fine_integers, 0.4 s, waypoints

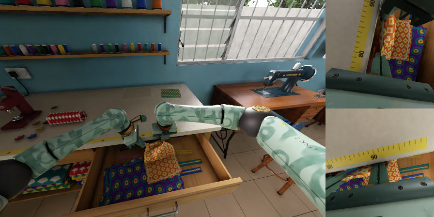R 589 -85 126, 19 -1 -98, 0 -100 1, 2. L 578 23 120, 1 -43 -90, -100 -1 0, 2. Base. Head -10 35. Camera 219 -15 587, 81 -14 -58, -17 -98 0
58898,-8513,12596,31216,5,2923,216,57843,2307,11982,19889,-19706,4495,170,0,0,0,-1742,6116

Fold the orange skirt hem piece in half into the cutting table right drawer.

59253,-8500,17107,31307,-12,2929,250,58228,2325,16593,19880,-19727,4481,0,-5,0,0,-1760,6116
